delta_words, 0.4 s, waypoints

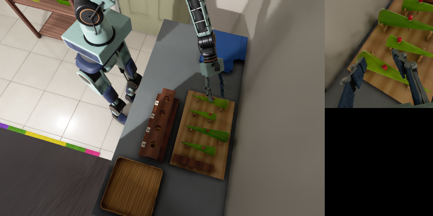R 311 823 382, 31 68 -67, -91 0 -41, 62. Base. Camera 950, 3 94 35, 100 -4 0

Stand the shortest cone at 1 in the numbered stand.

R right 26 up 16 near 15 tipaway 10 ccw 13 tipleft 6 B500500500
